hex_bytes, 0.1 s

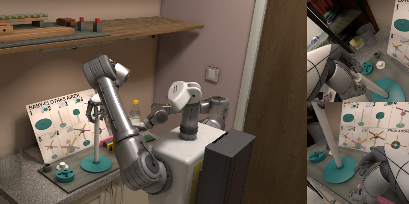R -79 828 1526, -30 76 -57, -88 0 47, 44, tips 14 21 134, 26 81 135, 6 81 135, -11 43 71. L -209 663 1466, 0 100 0, 78 0 63, 29, tips 15 -28 134, 25 -73 135, 7 -73 135, -11 -43 71. Base. Camera 922, 3 36 93, 100 -8 0

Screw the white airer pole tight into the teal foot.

800800800800800800934800800800800800800800800800800800800800800800800800800B82800800800800800800800800800800800800800800800
